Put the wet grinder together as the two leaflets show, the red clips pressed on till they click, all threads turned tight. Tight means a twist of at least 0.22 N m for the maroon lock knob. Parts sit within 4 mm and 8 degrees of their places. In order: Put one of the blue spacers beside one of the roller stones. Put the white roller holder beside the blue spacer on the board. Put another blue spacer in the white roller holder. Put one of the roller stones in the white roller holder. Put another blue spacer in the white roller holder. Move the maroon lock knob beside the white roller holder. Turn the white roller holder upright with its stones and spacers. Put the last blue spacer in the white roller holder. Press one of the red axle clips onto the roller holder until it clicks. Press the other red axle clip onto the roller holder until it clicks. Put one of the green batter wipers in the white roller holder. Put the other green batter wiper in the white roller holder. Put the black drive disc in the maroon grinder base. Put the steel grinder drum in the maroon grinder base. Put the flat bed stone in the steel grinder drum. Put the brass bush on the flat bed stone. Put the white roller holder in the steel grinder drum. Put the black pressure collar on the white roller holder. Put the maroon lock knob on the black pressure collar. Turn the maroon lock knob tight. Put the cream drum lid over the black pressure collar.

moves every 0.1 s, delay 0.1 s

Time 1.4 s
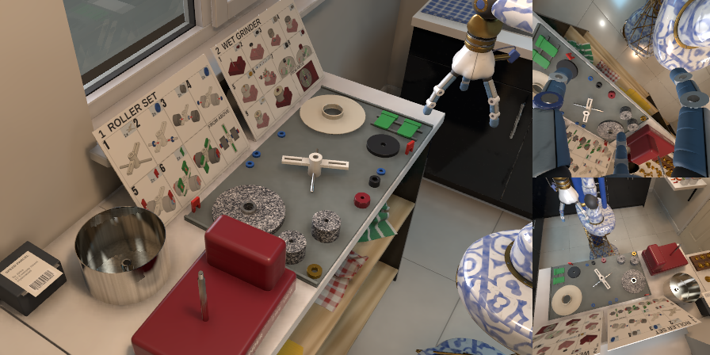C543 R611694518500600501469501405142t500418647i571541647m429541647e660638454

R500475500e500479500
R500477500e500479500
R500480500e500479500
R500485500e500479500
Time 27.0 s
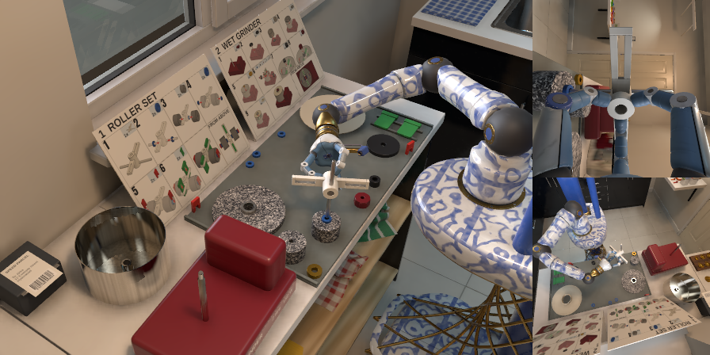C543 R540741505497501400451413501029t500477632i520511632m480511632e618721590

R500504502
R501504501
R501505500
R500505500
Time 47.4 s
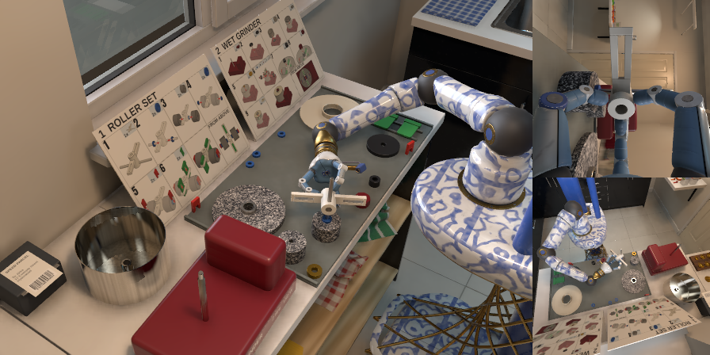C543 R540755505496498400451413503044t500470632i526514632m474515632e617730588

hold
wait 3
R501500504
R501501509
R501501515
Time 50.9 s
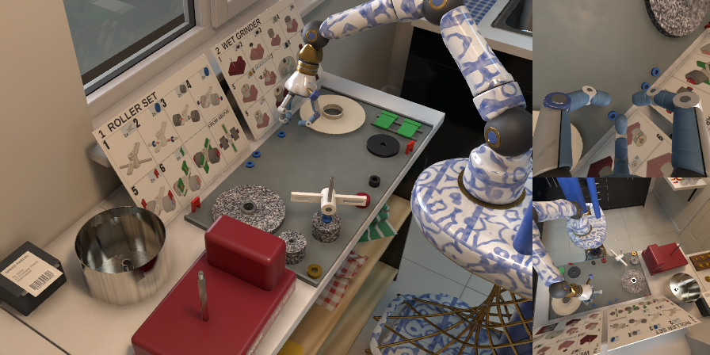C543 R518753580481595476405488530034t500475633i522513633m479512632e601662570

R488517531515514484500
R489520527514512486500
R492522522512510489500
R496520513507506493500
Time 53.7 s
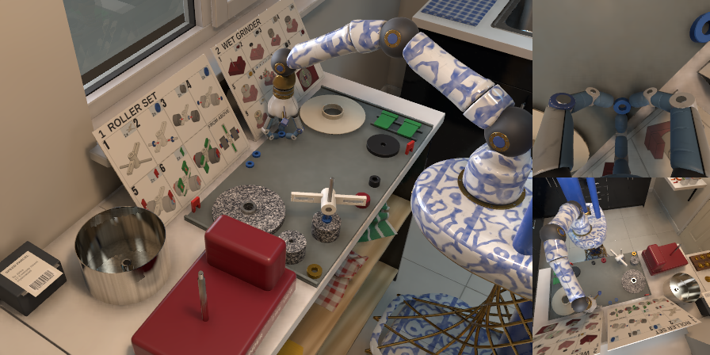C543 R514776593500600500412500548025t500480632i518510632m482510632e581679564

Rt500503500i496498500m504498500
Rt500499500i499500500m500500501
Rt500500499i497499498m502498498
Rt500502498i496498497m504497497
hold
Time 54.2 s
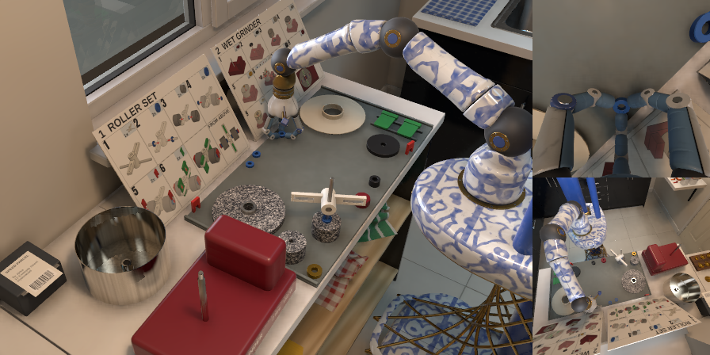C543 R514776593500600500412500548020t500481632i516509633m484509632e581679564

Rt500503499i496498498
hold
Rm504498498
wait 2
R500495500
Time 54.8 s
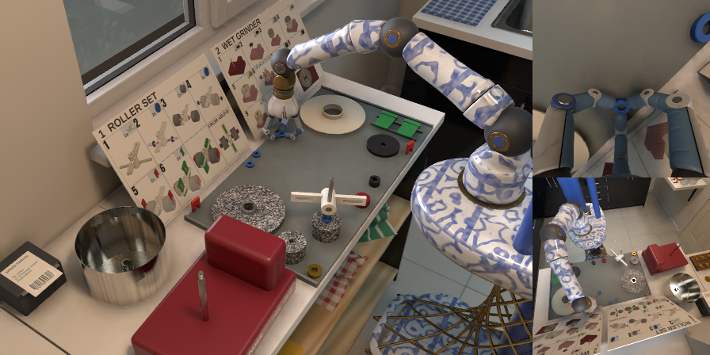C543 R514776593500600500412500548019t500482632i515508632m484508632e581679564

R500489500
R500484500
R501481498
R503473490500498500500
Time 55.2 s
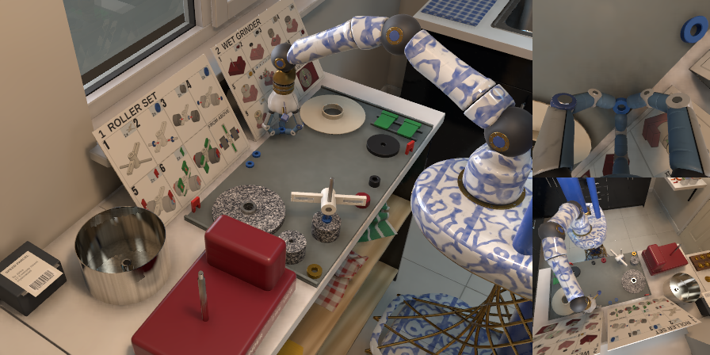C543 R514771593500600500412500548019t500482632i515508632m484508632e582677564

R505464480500495500500
R508458472500494500500
R509455469500493499500
R509454467500493499500
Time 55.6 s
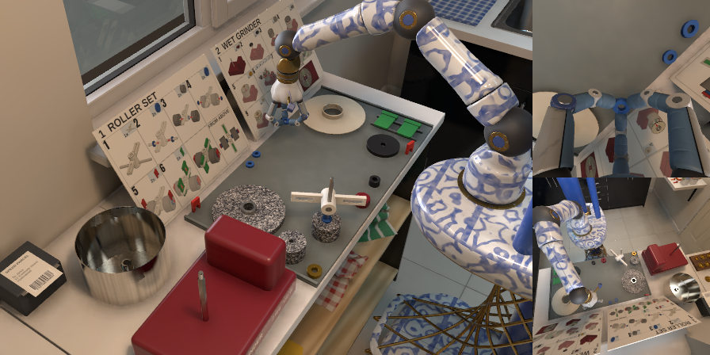C543 R516756584499600500409499541019t500482632i515508632m484508632e586664559

R509455466499493499500
R509458464499492500500
R510462461499492500500
R511466457499491499500
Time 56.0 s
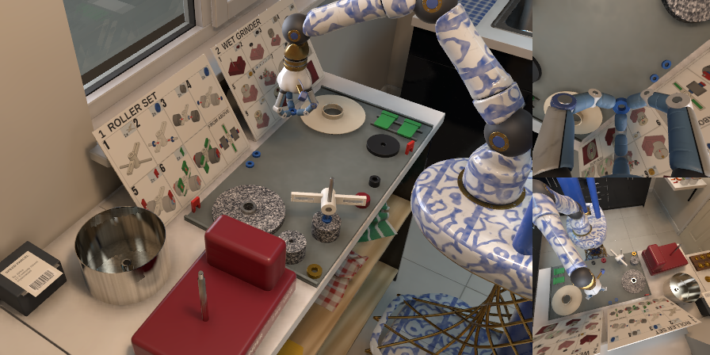C543 R521735567499600500404499530019t500482632i515508632m484508632e596646548

R512470454499490499500
R513476450499489499500i496497498m505499498e518479479
R514481448500489499500e517481479
R514485447500489499500
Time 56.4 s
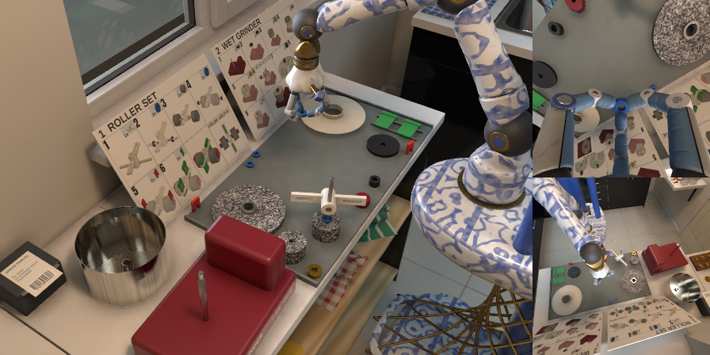C543 R526726549500600500401500517019t500482632i515508632m485509632e601638541

R514487446499489500500
R515490446499488500500
R515494446499488499500
R514498445499488499500
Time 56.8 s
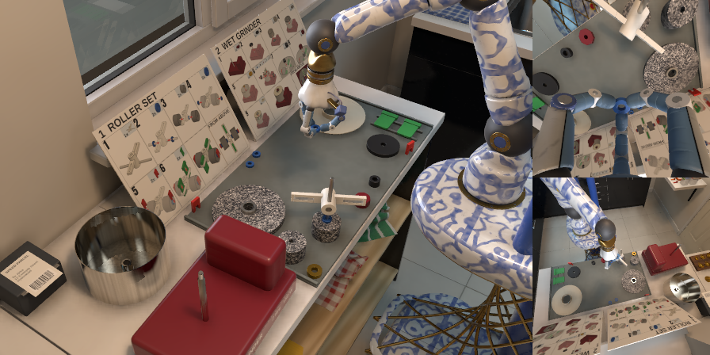C543 R532721526500600501400500500019t500482632i516508632m485509632e608631531

R514501447499489500500
R514502450499490500500
R512504457499491500500
R507509472499494499500i496499498m503498499
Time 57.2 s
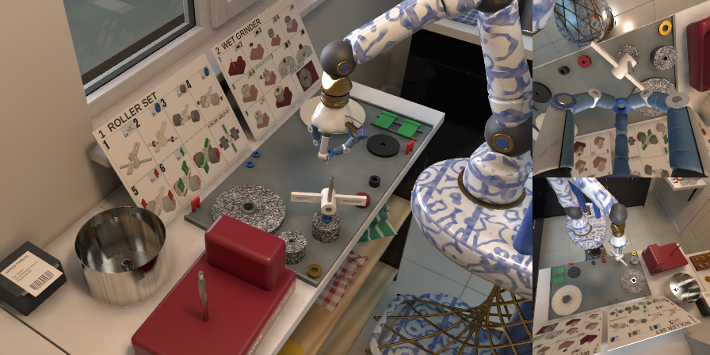C543 R538722504500600501401500484019t500482632i516508632m485509632e611628523

R503512487500497499500t500502499i496500498m502498499
R501510496t500501499i496500499
R501506499
hold
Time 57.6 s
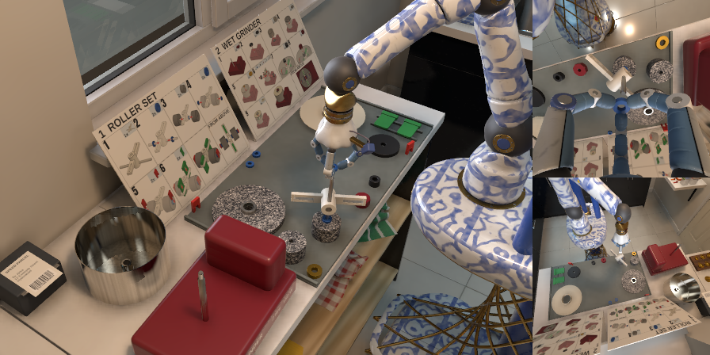C543 R540726499500600501402501480019t500482632i515509632m484509632e609629522

hold
hold
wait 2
R500504498498500502500
R500507496497500503500t500502499i496498498m504499498
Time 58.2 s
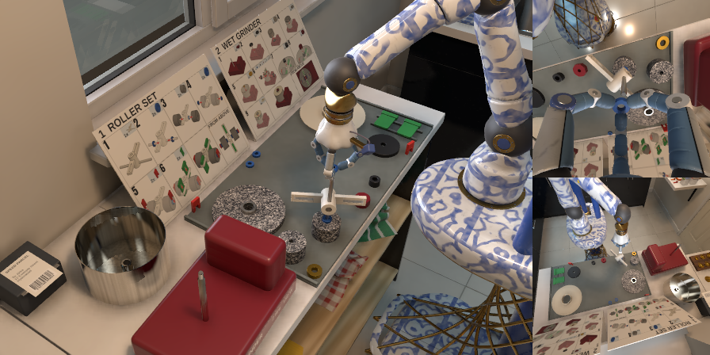C543 R540727498499600500402499480019t500482632i515509633m484508632e609629522

R501509496
R501509497
R500506499m504498498
Ri496498497
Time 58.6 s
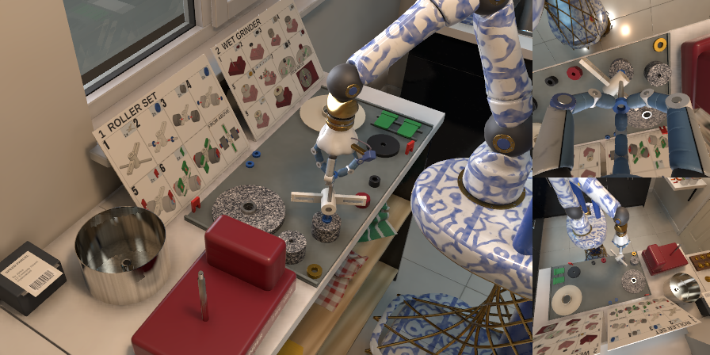C543 R540730497498600498402498480019t500482632i515508633m485509632e609629522

hold
hold
R500500500
R500502500
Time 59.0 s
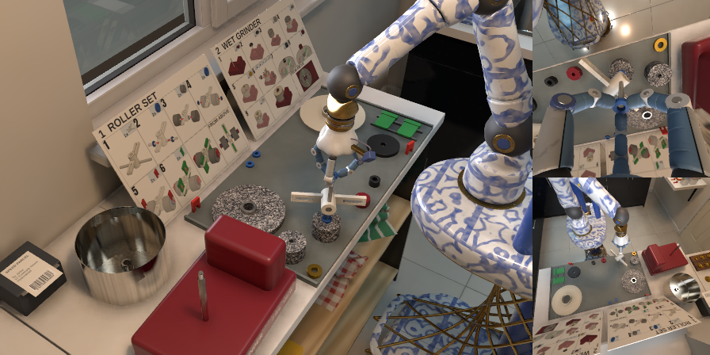C543 R540731497498600498402497480019t500482632i515508632m484509632e608629522

R500504500
R500505500
R500504500
R500503500
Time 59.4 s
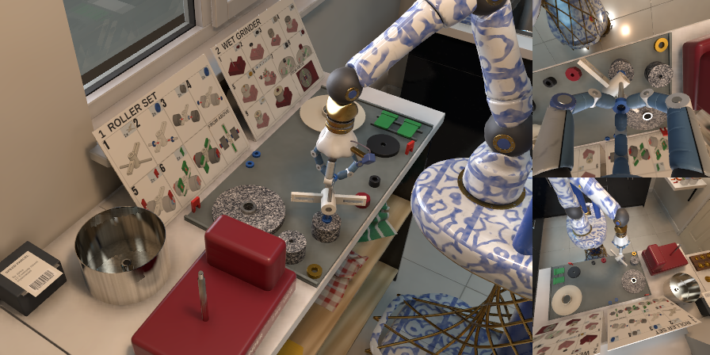C543 R540732497498600498402498480019t500482632i515508632m484509632e607630522

hold
hold
hold
R500504500
R500511500
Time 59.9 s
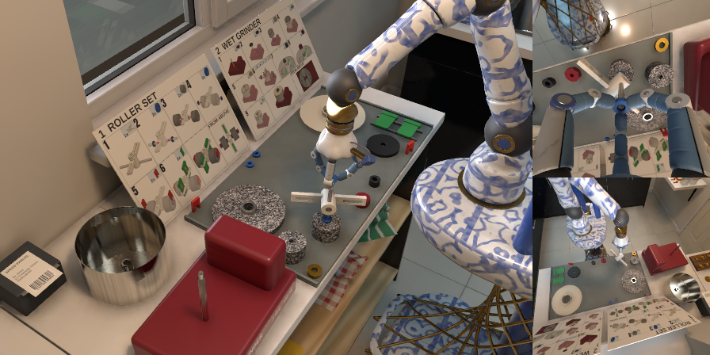C543 R540734497498600498402497480019t500482632i515508632m484509632e607630523

R500518500
R500523500500500501500
R501525500e487508507
R501524499
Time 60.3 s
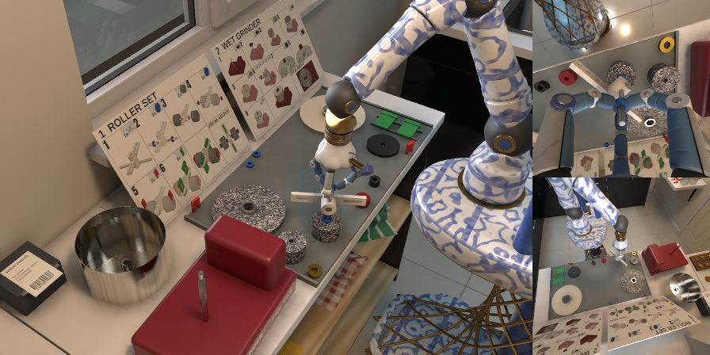C543 R540741497497600498402497480019t500482632i515508632m484509632e603632524

R500519500
R501513500i496498498m505498497
R501506500
hold
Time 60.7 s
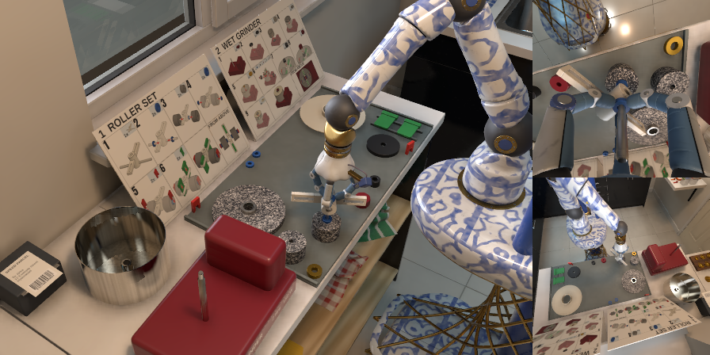C543 R540749497497600498402497480019t500482632i515508632m485509632e598635526

hold
Ri497498498m503498498
Rt500501500i499499500m501499500
Rt500499500i500501500m499500500
R500500500t500498500i501501500m499501500
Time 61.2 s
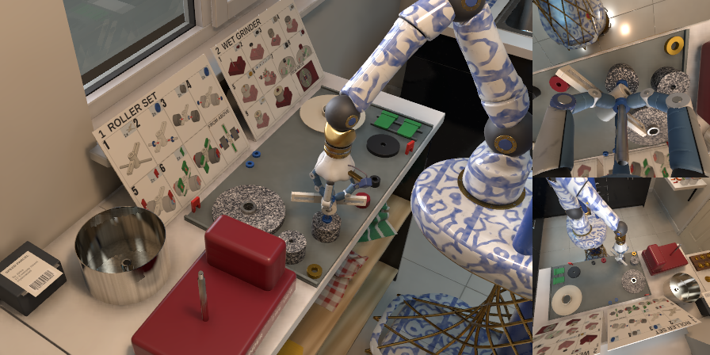C543 R540749497497600498402497480020t500482632i516508633m485509632e598635526

Rt500498500i501501500m498501500
Rt500497500i502501500m498501500
Rt500494500i506503500m495503500
Rm495503500
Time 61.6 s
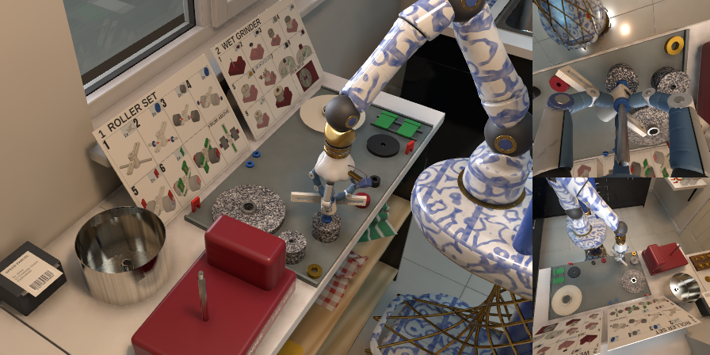C543 R540749497497600498402497480027t500478632i518510633m482510632e598635526

Ri504503500
hold
hold
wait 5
R500493500t500495501i505503500m495503501
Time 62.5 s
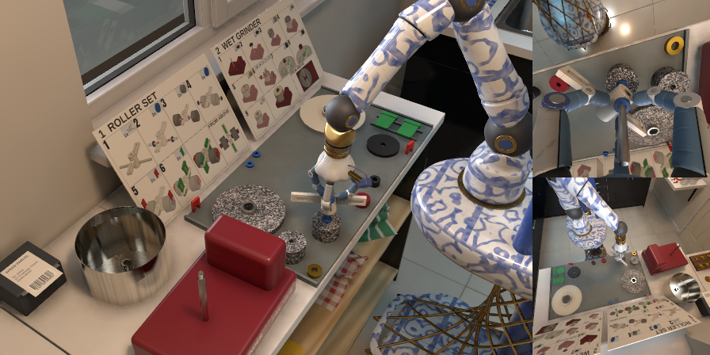C543 R540749497497600498402497480035t500474632i522513633m478513632e598635526

R500484501t500491504i509505505m491506506
R500471501t500488510i513508512m489507511
R499462500t500482513i511507511m488507511
R497457497500499500500t500483509i514508508m486508508
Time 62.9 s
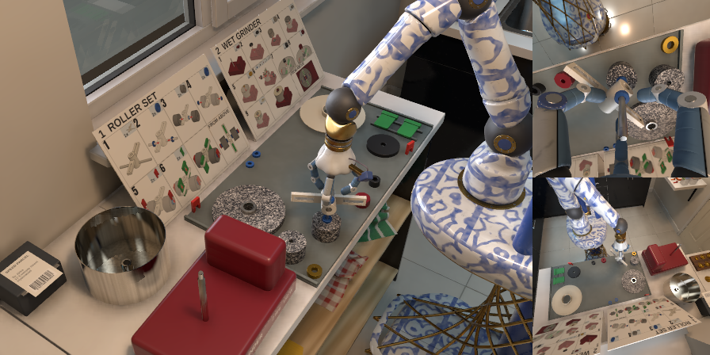C543 R540740497497600498402497480059t500464640i533519641m468519640e605631524

R492456494500498499500t500489505
R481461486500496499500t500495501i506503502
R471470478500494499500
R465489473501492498500
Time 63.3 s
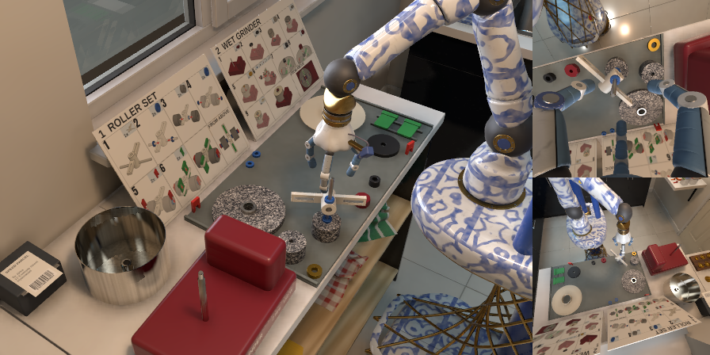C543 R536724494497600498403497477084t500450647i543525646m457525646e607630522

R466510472501492498500
R474531479501494499500
R483545486501496500500
R488550490e471523499
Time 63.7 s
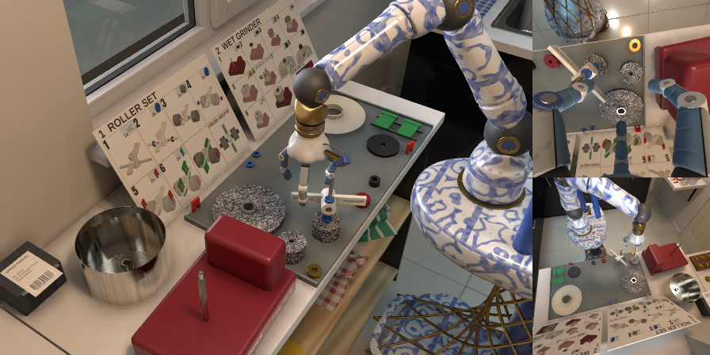C543 R523726484500600499406500467086t500449647i544525647m456526646e590639521

R490551491500498501500e473524499
R492547493500498501500e477522498
R494541494500498501500
R497529497
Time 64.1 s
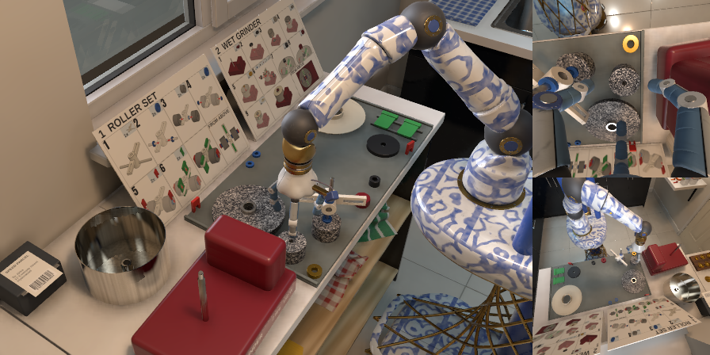C543 R518749480500600500407500463086t500449646i544525647m456526646e577651520

R500518499
R501510500
R500505500
hold
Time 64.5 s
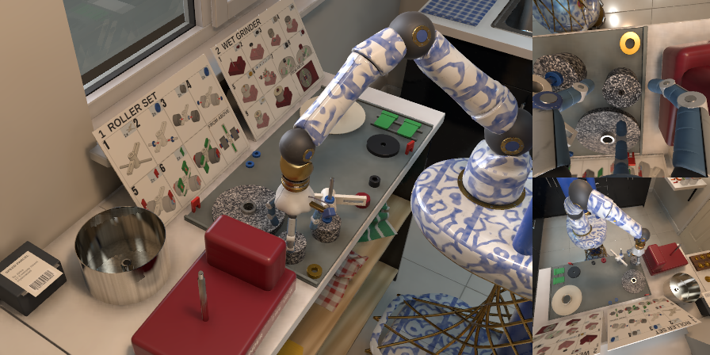C543 R517756479500600500407500463086t500449646i544525647m456526646e575653519

hold
hold
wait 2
R500505500
R499511501
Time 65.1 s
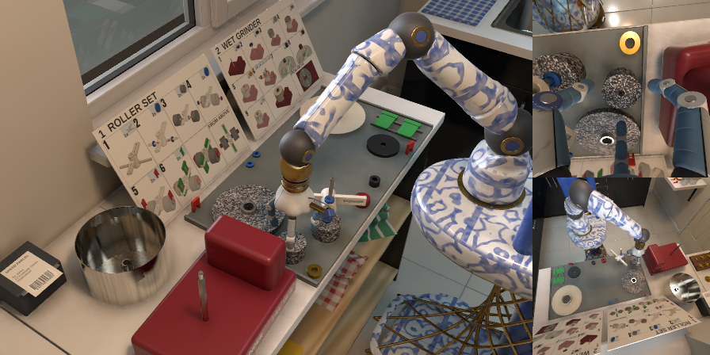C543 R517757479500600500407499463086t500449646i544525647m456526646e575653519

R499518501
R499520500
R500516500
R500511500
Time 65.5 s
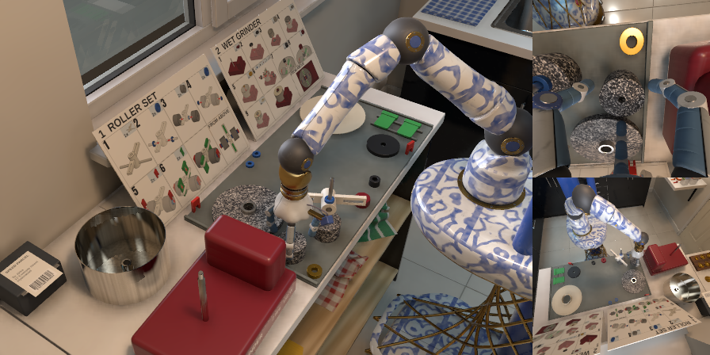C543 R516764479500600500407500463086t500449646i544525647m456526646e571657519

R500506501
R500503500
hold
hold
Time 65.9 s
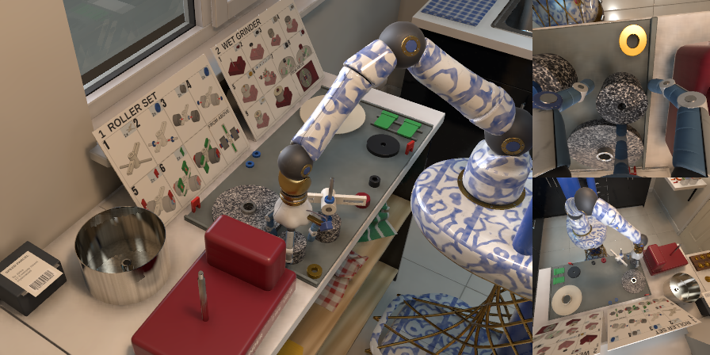C543 R516767479500600500407500463086t500449646i544525647m456526646e571658519

hold
Rt500506500i495497500m505497500
Rt500511495i490494495m510494495
Rt500512493i490494493m510494493
Rt500510492m507496494
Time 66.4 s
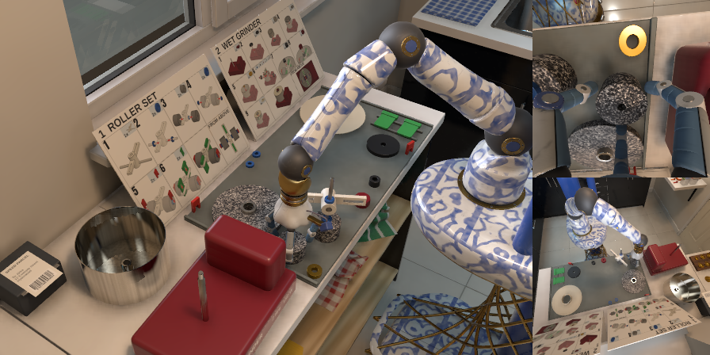C543 R516767479500600500407499463070t500457644i537521644m463522644e571658518

Rt500504498i498499500m502499500
Rt500510500i485492498m514492498
Rt500520497i473484492m526484492
Rt500528491i465479483m534480483
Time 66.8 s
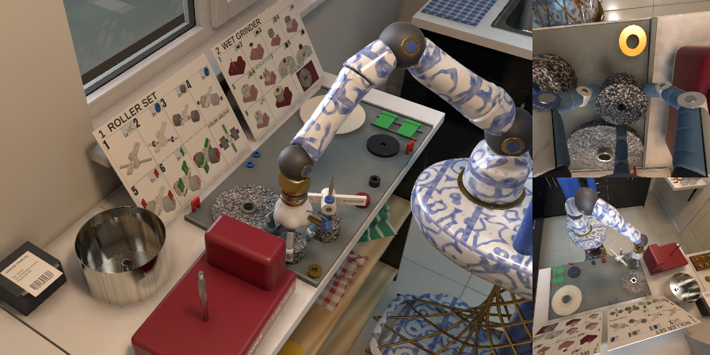C543 R516767479499600500407499463064t500461642i535521643m465520642e571658518

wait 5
R501500500500500500500
hold
hold
R500496501
R500490501
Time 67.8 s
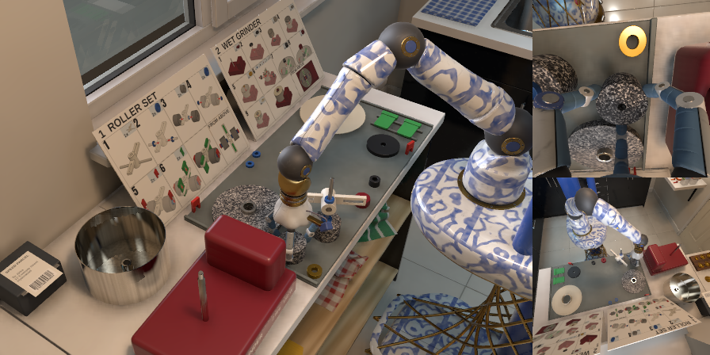C543 R516767479500600500407500463063t500461642i535521643m466520642e571658518

R500480500
R501472501
R501463502
R503457504
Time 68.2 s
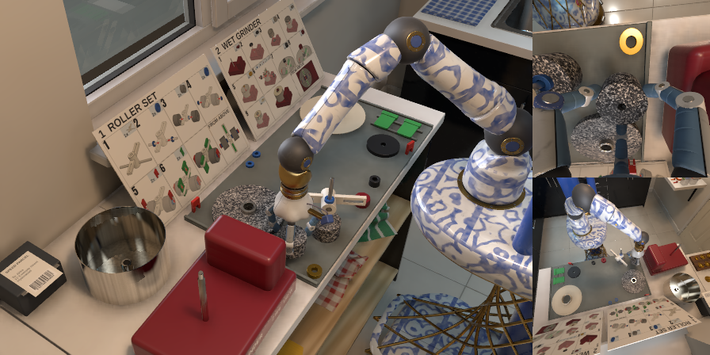C543 R517760480500600500407500463063t500461643i535521643m466520642e573655519

R504452506
R506450507e521480507
R506448508m533482484
R507449510
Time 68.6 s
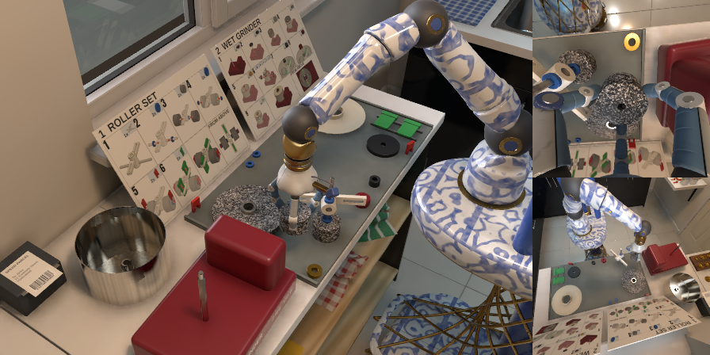C543 R519738482500600500407500463063t500461643i535521643m466520642e584644522

R510450514
R516454519
R519461523
R519470524
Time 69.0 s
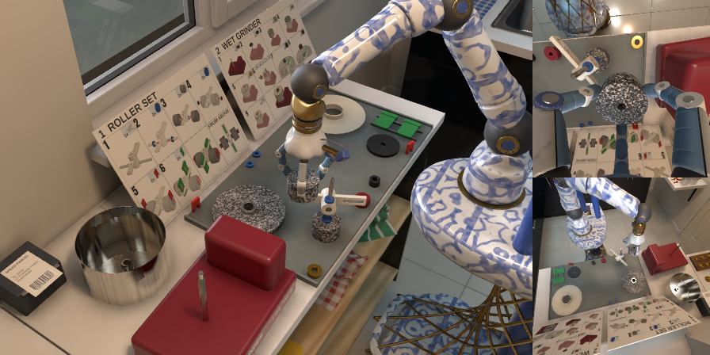C543 R524718489500600500407499463063t500461643i535520643m466520642e597635523

R514483519
R508498511
R503506504
R501506501
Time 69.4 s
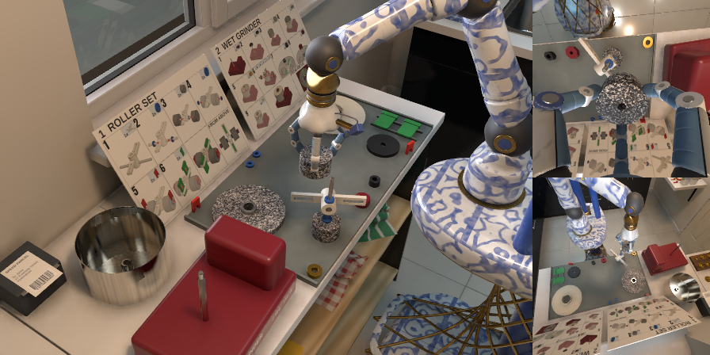C543 R529713495500600500407500463063t500461643i535520643m466520642e603632523

hold
hold
hold
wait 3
R508501502
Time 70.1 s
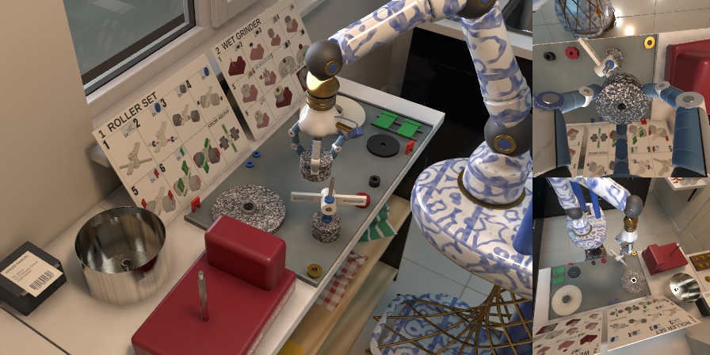C543 R529715495500600500407500463063t500461643i535520643m466520642e603632524

R516503504499500499500
R523505505
R523507505499500499500
R517509504
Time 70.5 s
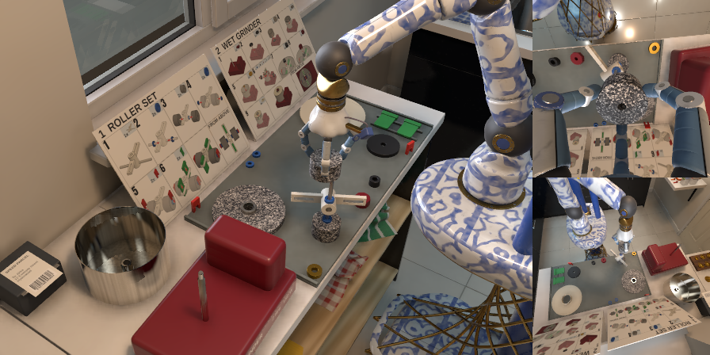C543 R538718497501600499407501463063t500461643i535520643m466520642e610629522

R509509502
R503505501500500499500
hold
hold
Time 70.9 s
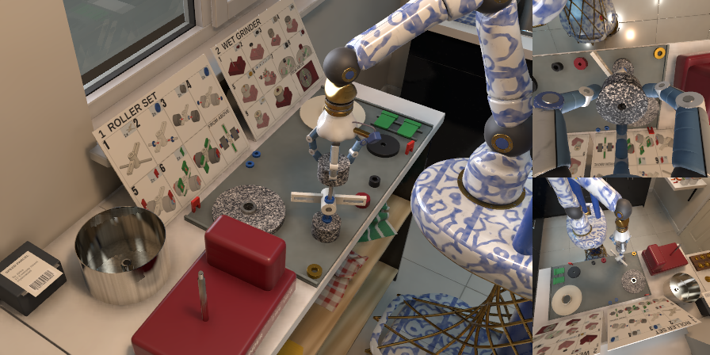C543 R540721498502600499407501463063t500461643i535520643m466520642e610629522

R500499500
R500501500
R500502500
R500503500
R501503500
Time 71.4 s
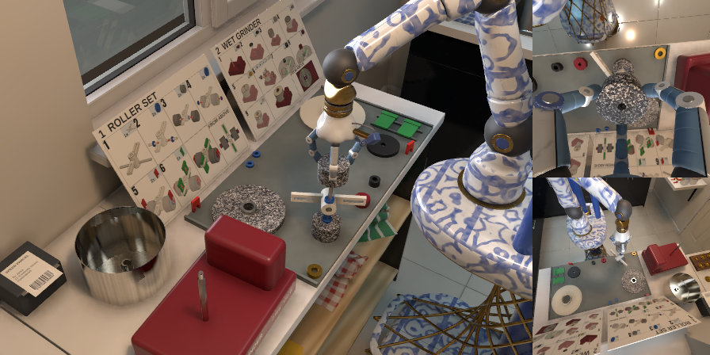C543 R540722498502600499407502463063t500461643i535520643m466520642e609629523

hold
R500499500
hold
hold
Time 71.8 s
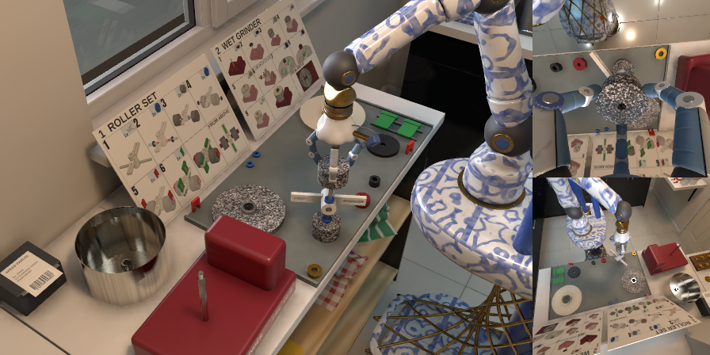C543 R540723498502600499407502463063t500461643i535520643m466520642e609629523

R501503500
R501508500
R500515500
R500519499
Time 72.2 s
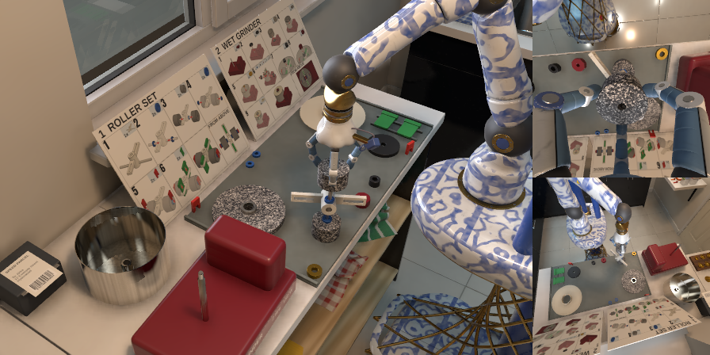C543 R540726498502600499407502463063t500461643i535520643m466520642e608630523

R501521500
R501520500
R500516500
R501510500e494504505
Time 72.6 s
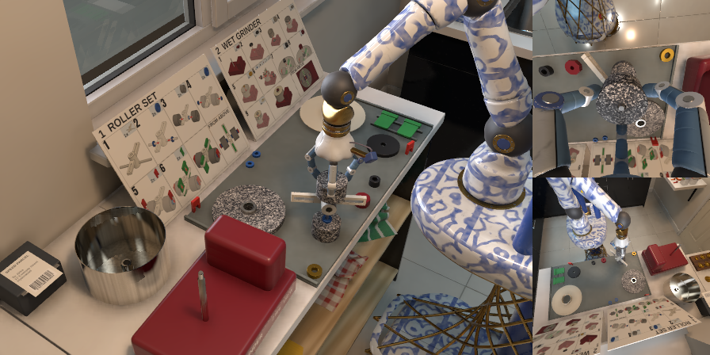C543 R540735498502600499407502463063t500461643i535520643m466520642e604632525

R501504500
hold
hold
hold
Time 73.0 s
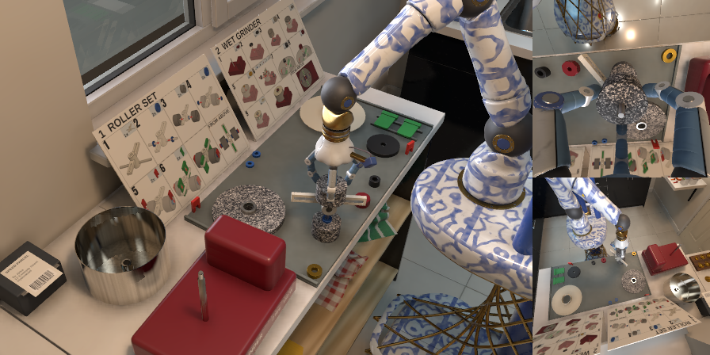C543 R540738497502600499407501463063t500461643i535520643m466520642e602633526

hold
hold
hold
R501498501
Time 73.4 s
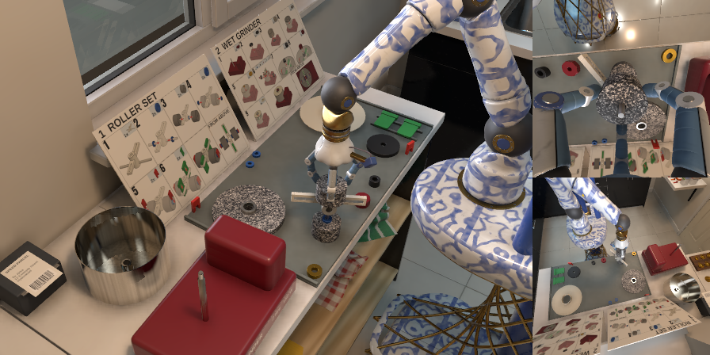C543 R540738497502600499407501463063t500461643i535521643m466520642e602633526

hold
hold
R500498500
R500499500t500525491i469481486m530483487
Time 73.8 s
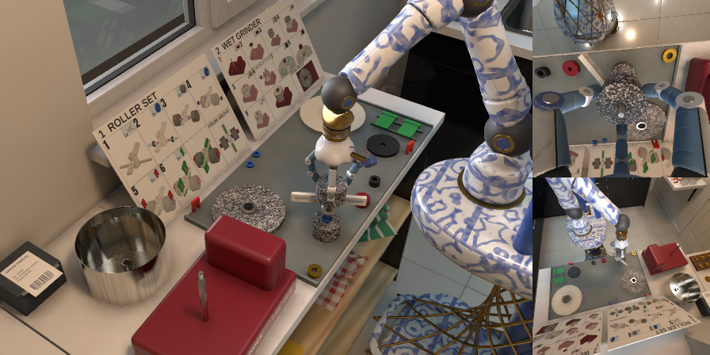C543 R540737498502600499407501463063t500461643i535521643m466520642e602633526

Rt500512497i485491496m515492496
Rt500500501i500500501m500500501
Rt500499502i501500502m499500502
Rt500499502i501501502m499501502
Rt500499503i501500502m499501503
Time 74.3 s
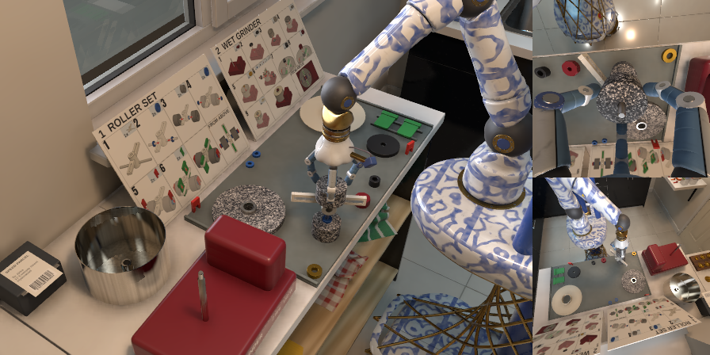C543 R540737498502600499407501463068t500459644i538522645m464522644e602633526

Rt500497502i502501502m498501503
Rt500491501i506504501m493503501
Ri505503500m493503500
Ri504502500
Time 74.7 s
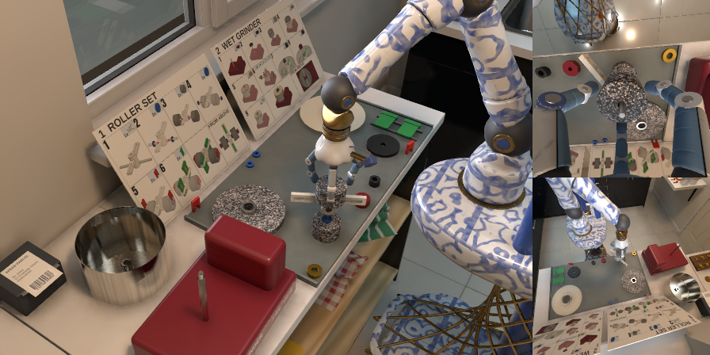C543 R540737498502600499407501463078t500453647i541524647m460524647e602633526

Rm497501500
hold
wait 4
R500493500
R500485500
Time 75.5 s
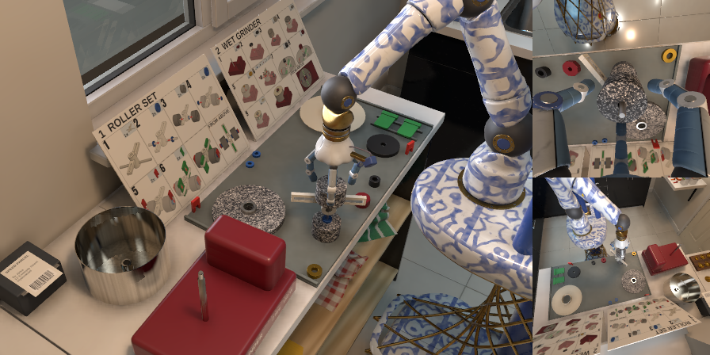C543 R540737498502600499407501463085t500450647i544525647m456525646e602633526

R501475500
R500469500
R500473500
R500481500
